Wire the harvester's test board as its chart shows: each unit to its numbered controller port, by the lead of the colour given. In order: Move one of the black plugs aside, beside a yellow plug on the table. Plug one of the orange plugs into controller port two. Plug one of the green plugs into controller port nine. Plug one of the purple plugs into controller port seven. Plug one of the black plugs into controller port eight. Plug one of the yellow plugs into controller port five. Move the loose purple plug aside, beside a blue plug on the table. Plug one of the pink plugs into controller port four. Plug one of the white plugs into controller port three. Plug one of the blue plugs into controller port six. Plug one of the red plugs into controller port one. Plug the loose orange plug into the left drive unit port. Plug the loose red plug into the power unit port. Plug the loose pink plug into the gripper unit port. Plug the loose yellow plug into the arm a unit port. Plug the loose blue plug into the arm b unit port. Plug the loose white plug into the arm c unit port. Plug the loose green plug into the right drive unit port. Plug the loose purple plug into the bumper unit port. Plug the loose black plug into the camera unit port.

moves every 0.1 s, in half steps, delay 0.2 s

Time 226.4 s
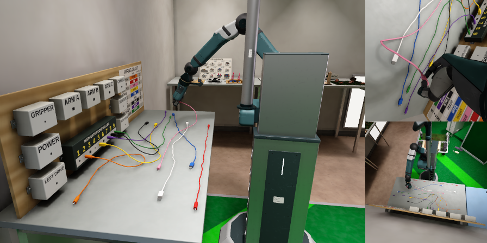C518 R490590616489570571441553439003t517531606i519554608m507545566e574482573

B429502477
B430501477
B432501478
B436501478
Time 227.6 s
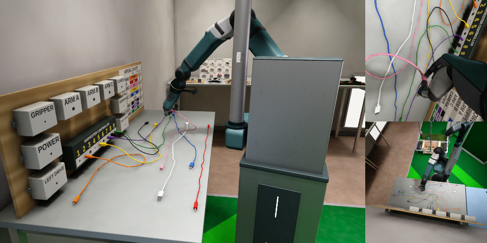C518 R483590567502570571431553451003t517531606i519554608m507545566e557482508

B498500502
B502500511
B505500524
B507501537
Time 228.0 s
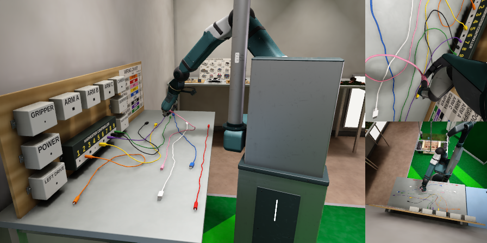C518 R481590564502570571431553450003t517531606i519554608m507545566e555482504

R498500499 B509501549
R500500500 B510501558
B511501565
R500498497 B513501572
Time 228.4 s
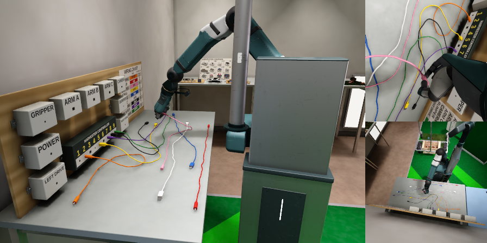C518 R470590552493570571437553442003t517531606i519554608m507545566e551482502

B513501575
R500500500 B513501577
B513501575
B513501571
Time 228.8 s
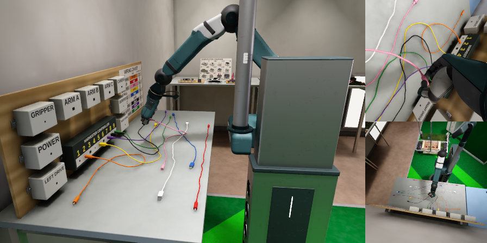C518 R455590529478570568452552430003t517531606i519554608m507545566e545482498

B512501565
B510501558
B508501549
B506501537
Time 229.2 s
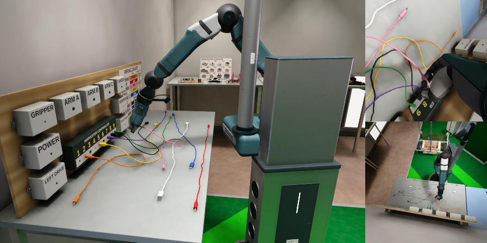C518 R445590504465570562467553422003t517531606i519554608m507545566e540482492

R502500501 B504501524
B502501511
R500500503
hold
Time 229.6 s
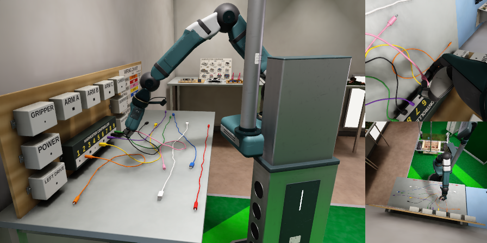C518 R443590492459570558475553419003t517531606i519554608m507545566e538482489

hold
hold
B500500500
hold
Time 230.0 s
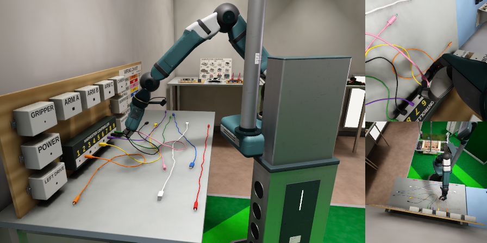C518 R443590492459570558475553419003t517531606i519554608m507545566e538482489

hold
hold
hold
hold
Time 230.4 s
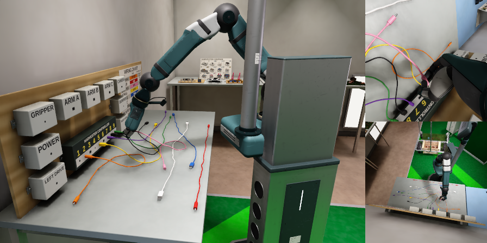C518 R443590492459570558475553419003t517531606i519554608m507545566e538482489

B503500503
B514500514
B529501529
B541501540
